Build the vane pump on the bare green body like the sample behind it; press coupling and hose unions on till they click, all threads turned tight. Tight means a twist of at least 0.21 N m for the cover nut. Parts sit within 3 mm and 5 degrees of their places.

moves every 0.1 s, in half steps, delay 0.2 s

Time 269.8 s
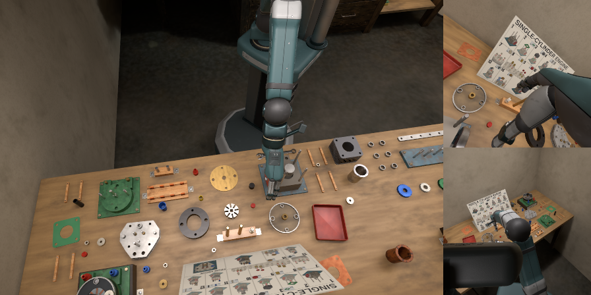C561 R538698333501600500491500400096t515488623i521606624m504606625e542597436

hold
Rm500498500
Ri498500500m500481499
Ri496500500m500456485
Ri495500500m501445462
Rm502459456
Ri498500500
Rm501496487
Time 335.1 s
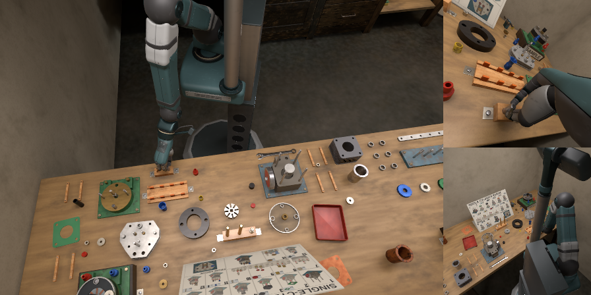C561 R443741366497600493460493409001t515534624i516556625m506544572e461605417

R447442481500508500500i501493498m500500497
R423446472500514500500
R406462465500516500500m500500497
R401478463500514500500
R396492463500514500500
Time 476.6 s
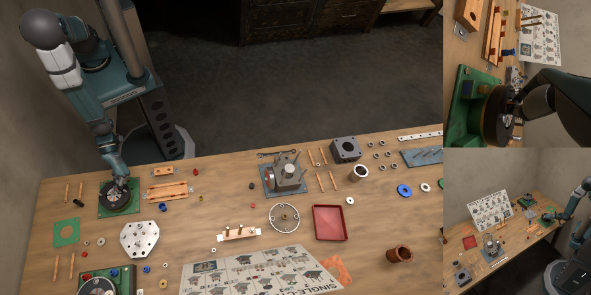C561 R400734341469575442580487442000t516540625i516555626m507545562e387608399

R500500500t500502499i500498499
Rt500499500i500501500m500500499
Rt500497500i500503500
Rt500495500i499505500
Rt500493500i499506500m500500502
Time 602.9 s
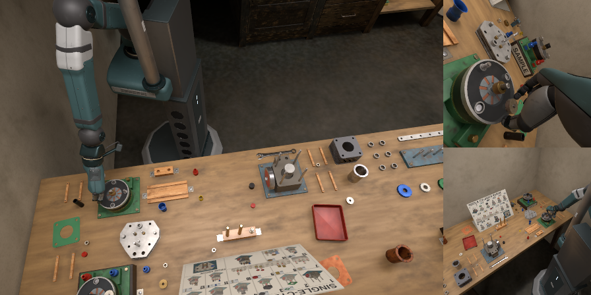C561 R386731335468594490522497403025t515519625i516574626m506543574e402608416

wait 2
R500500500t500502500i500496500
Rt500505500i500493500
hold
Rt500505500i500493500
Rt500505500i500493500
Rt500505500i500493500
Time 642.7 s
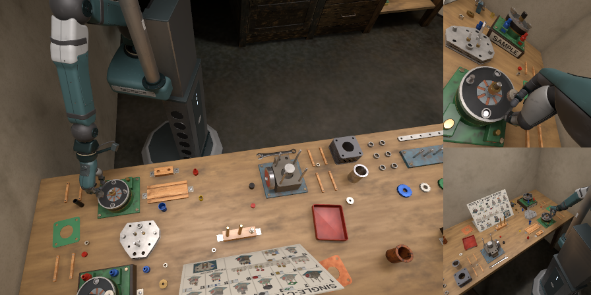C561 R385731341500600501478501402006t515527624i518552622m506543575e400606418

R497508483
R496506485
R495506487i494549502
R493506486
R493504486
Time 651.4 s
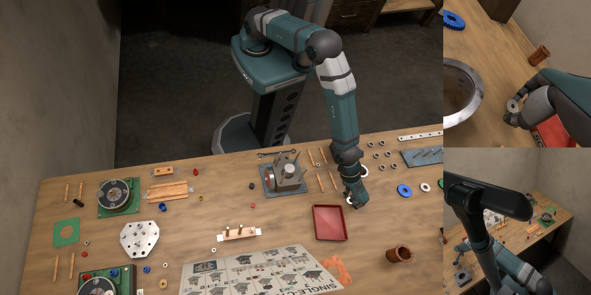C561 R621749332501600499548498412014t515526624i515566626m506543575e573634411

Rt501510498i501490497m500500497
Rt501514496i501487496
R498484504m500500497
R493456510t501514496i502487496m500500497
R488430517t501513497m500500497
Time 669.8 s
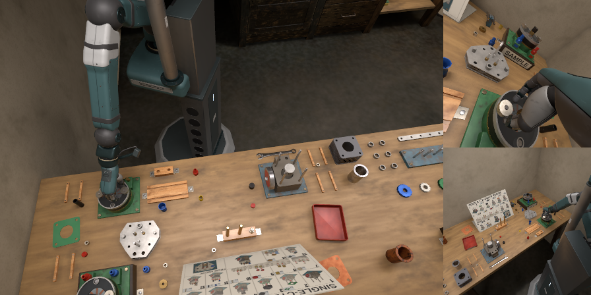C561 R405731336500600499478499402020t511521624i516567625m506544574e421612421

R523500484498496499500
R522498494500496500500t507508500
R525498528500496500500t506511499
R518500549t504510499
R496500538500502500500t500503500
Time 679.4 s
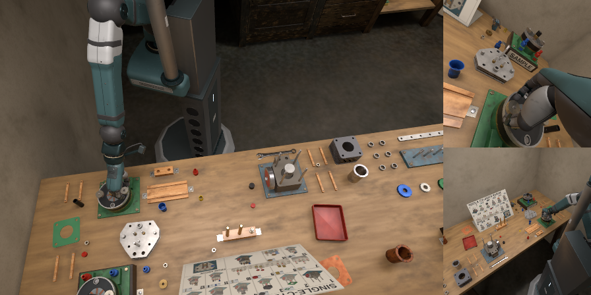C561 R409731338500600498480498402020t515523624i515571626m506544574e422610422

R502500510
R503500519
R502500525
R501502527
R500504529i501493499
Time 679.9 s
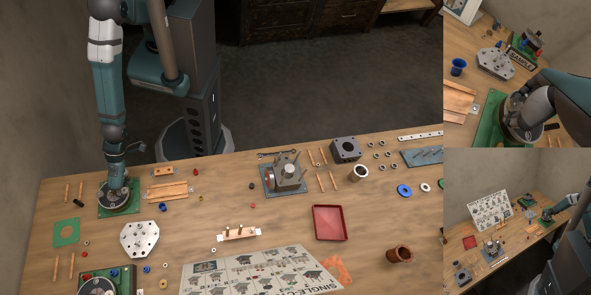C561 R409731340500600498480498402022t515523624i515575626m506544574e422609423

R498504530500502500500i501488499
R494504533i501482498
R492506534503502499500i501476498
R489504530503504499500i501470497
R485504528503504499500i502464496
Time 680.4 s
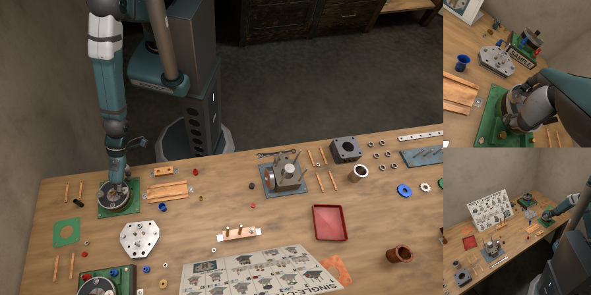C561 R409731345499600497479496402030t515523624i515591626m506544574e422607425

Ri504462495
R503500508i504474494
Ri500503501
Ri498515504
Ri498516504
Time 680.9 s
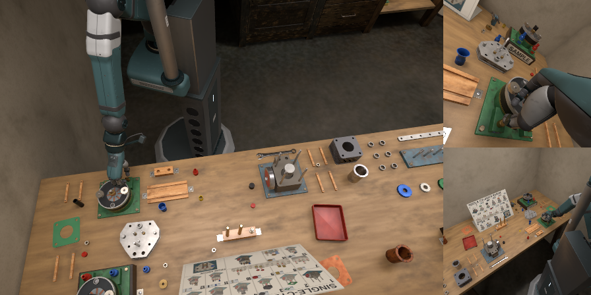C561 R407732349499600498477498403010t515523624i517553620m506544574e421606426

Ri499510502
R500488500
R498468499
R492448499500502500500t500499500i500502500
R483434495497504501500i500501500
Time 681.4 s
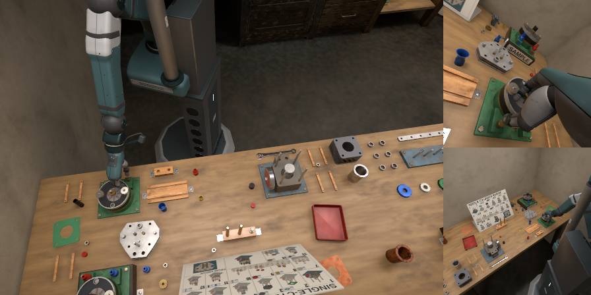C561 R406730349499600498477498403019t515523624i515570625m506544574e421606426

R478438490496504500500
R480452491
R487470494497502501500
R495486498
hold
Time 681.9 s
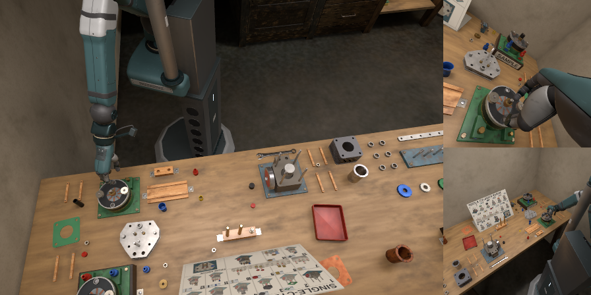C561 R402716347499600496474495403020t515522624i515571625m506544574e421599434

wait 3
B499500503
B497500511
B494500524
B490500537
R503500499 B487499549
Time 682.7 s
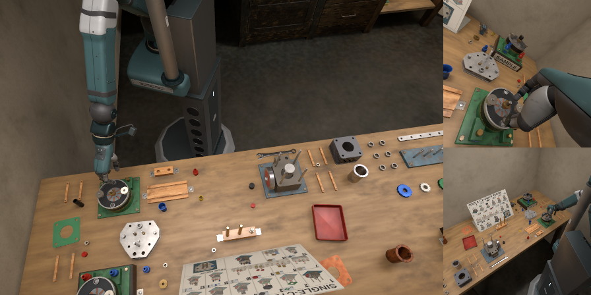C561 R405715345499600495476495403020t515522624i515571625m506544574e424598433

B484499558
R502498501 B482499565
R502498501 B480499571
B479499576
B479498578
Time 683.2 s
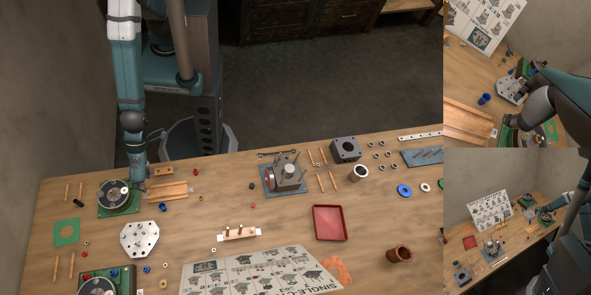C561 R437715338500600495494495400020t515522624i515571625m506544574e439598428

B479498578
B480498575
B481499570
B482499564
B484499557
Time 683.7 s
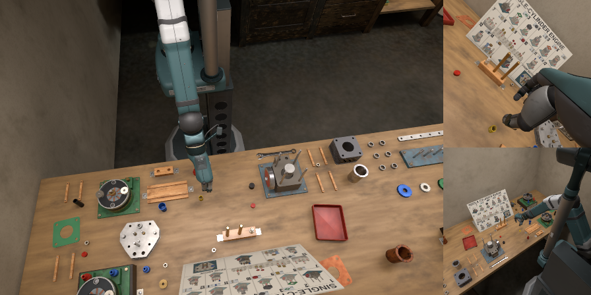C561 R495715339501600495525495403020t515522624i515571625m506544574e471598426

B487499547
B490499535
R496500500 B494499523
B497500511
R498500499
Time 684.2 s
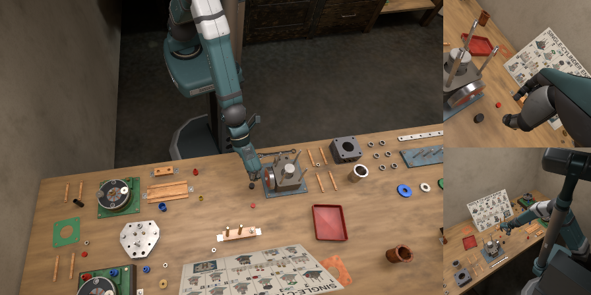C561 R526715348502600495542495409020t515522624i515571625m506544574e486598429

R498500499
hold
hold
R500530500
R498564499
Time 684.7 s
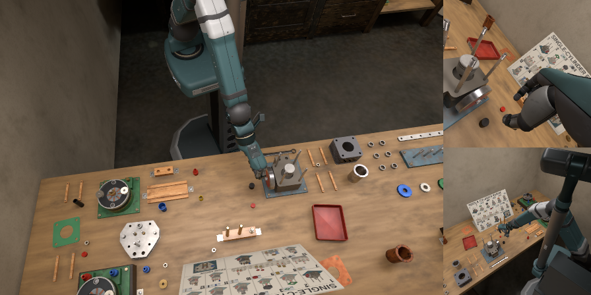C561 R528715349502600495543495410020t515522624i515571625m506544574e486598429

R499590497
R500598496
R499598497
R496590498
R498570499
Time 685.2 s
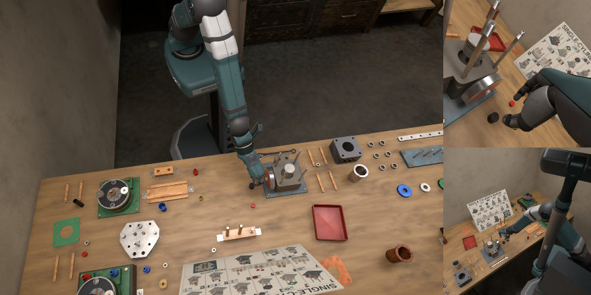C561 R528732348502600495542495410020t515522624i515571625m506544574e490608420

R499548502
R499524502
hold
hold
hold
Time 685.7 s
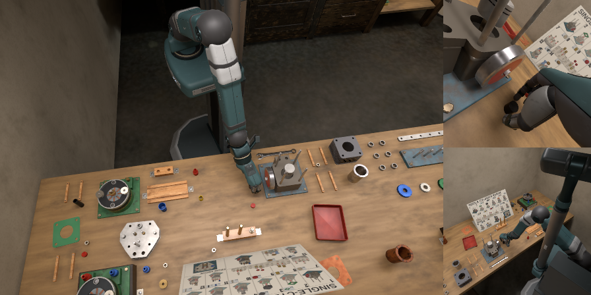C561 R527749348502600495542495410020t515522624i515571625m506544574e494619412

Rt500505500i500496500
hold
Rt500505500i500496500
Rt500504500i500496500
Rt500504500i500496500
Rt500504500i500495500
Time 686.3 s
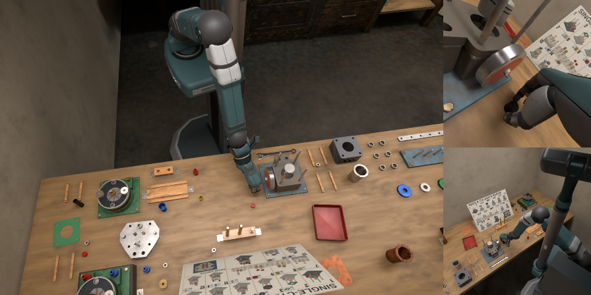C561 R527749348502600495542495410013t515527624i515567625m506544574e494619412

Rt500504500i500495500
Rt500500499i500499500
Rt500505498i500495498m500500499
Rt501510497i502491497m500500497
Rt501513496i502488496
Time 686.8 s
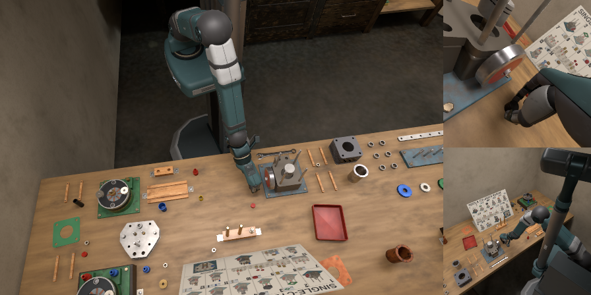C561 R527748348502600495542495410009t515530625i515564626m506544574e494619412

Rm500500497
R489490500500502500500m500500497
R470476498500506500500m500500497
R443468495500512500500m500500497
R416472493500516500500m500500497
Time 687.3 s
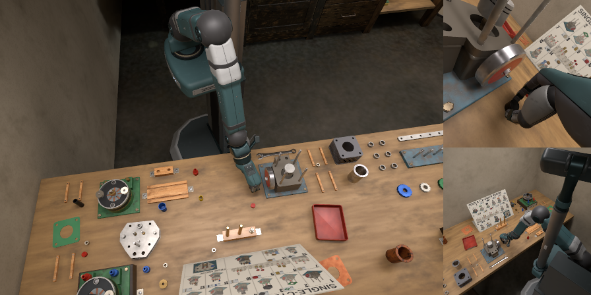C561 R526747348502600495541495409007t516532623i516563625m507544570e492617413

R399476490502520501500
R393478490502522501500t500511497m500500497
R392478492500522500500
R392478492500522500500m500500497
R391478489499522502500
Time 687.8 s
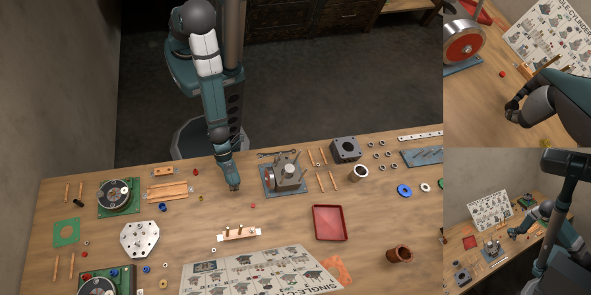C561 R505741346502600496528495404007t516532624i516563625m507544566e482611413

R391480489499522502500
R393478490500522500500
R392478492500522500500
R390478491500522500500
R390480493502522501500
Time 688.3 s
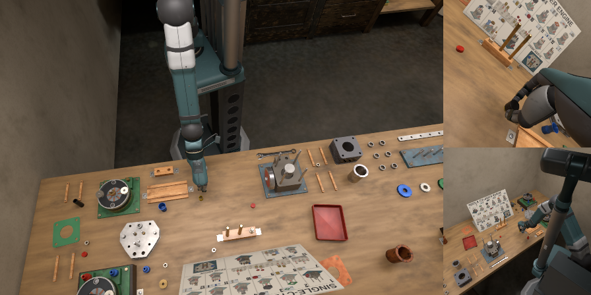C561 R475735343501600495505495400007t515532624i516562625m507544563e465605416

R390478491499522502500
R390478491499520502500
R390478491500520500500
R392478492500522500500
R391478494500520500500
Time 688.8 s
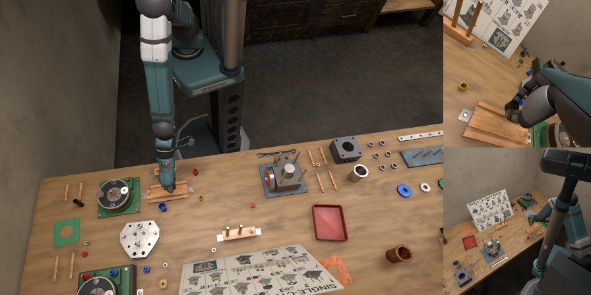C561 R449730341500600495487495401007t515532624i516562625m507544563e455603418

R390478493499520502500
R391478494500520500500
R391478494500518500500
R392478492499518502500
R394478493499518502500
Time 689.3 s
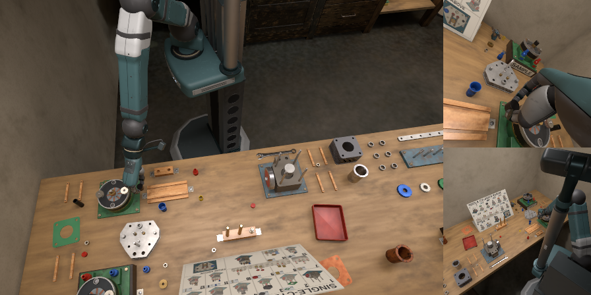C561 R422724339499600495468495405007t515532624i516562625m507544563e444603421

R408488495500514500500
R435504498500510500500
R463512499
R484508502
R495502502499500502500
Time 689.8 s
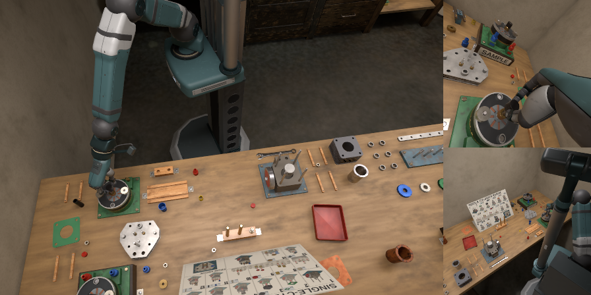C561 R397721337498600496455495411007t515532624i516562625m507544563e434607421

hold
hold
hold
R506506501499498502500
R511516500498496504500t502511497m500501499
R508518501
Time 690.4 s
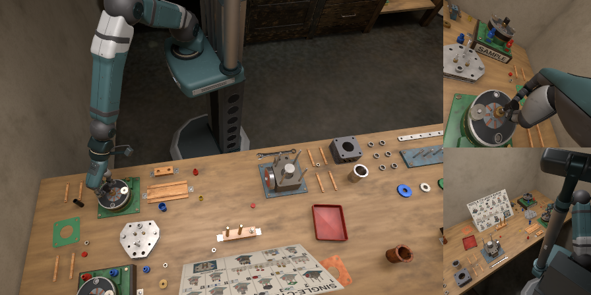C561 R396722337497600495455495411007t515532624i516562625m507544563e434607421

R504516502
R500512500
R500514500
hold
hold
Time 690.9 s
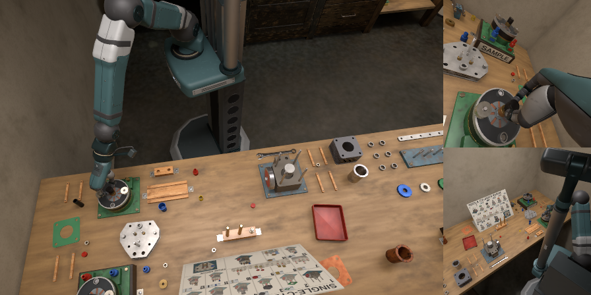C561 R397725337496600494457493410007t516532624i516562625m507545562e434609419

hold
R498500499500500500500
hold
hold
R500502500
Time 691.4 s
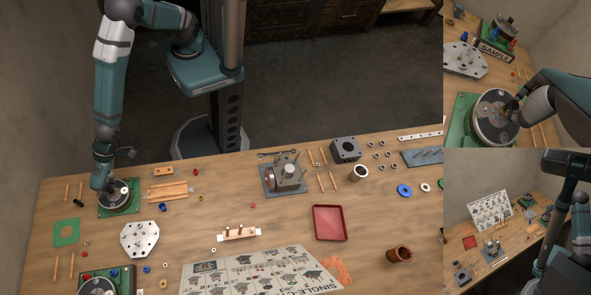C561 R397725337496600494457493410007t516531624i516562625m507545562e434609419

R500500500
hold
hold
hold
R500500500
hold
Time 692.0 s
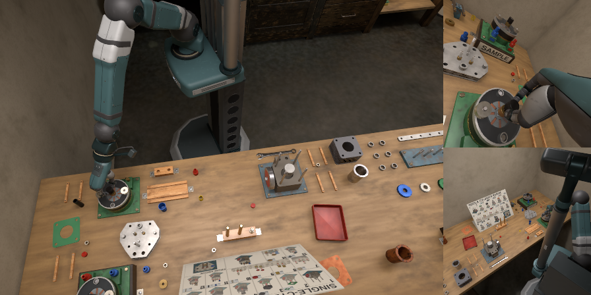C561 R397725337496600494457493410007t516531624i516562625m507545562e434609420

Rt500511497
hold
Rt499509498i501491498
Rt500503499i501497499
Rt500499500i500501500
Rt500497500i500503500
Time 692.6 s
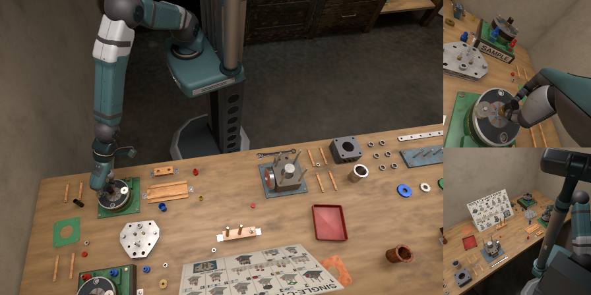C561 R397725337496600494457493410008t516531624i515562625m507545562e434609420

Rt500496500i500504500
hold
Rt500497500m500499503
Ri500502500m500498507
R500498500t500498500m500499508
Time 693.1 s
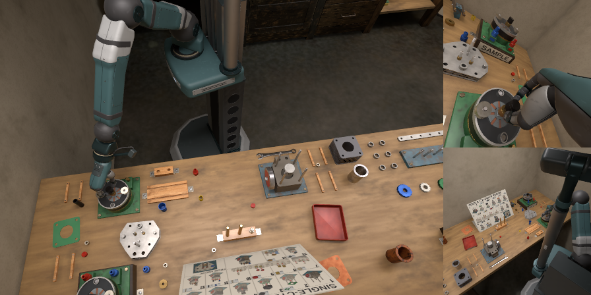C561 R397725337496600494457493410014t516527624i516566625m507545562e434609420

R500484500501500498500i499502500m500499507
R501470498503500497500m499500505
R499476493509500495500m499500502
R494492489512500492500t499499500m500500502
R491502485515502491500m500501502
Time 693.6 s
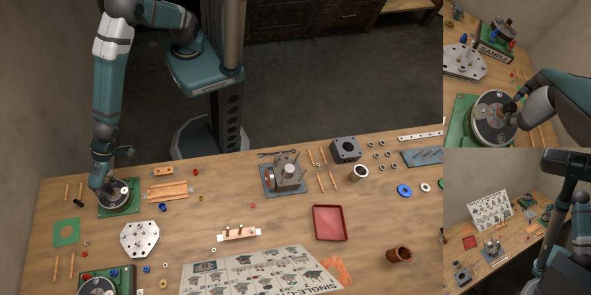C561 R397722336497600495457494410016t516525624i515569625m507543572e435607421

R491502485515500491500
R493500486514500493500
R493502486515500491500t500500501
R493504486515500491500
R494508489514500493500
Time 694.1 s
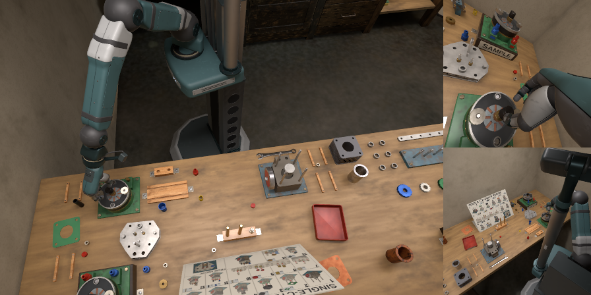C561 R395721333504600508456509411018t515524624i515569625m506544574e433611418

R496512494509500495500
R500516500
R501520503
R501520503
R501520503
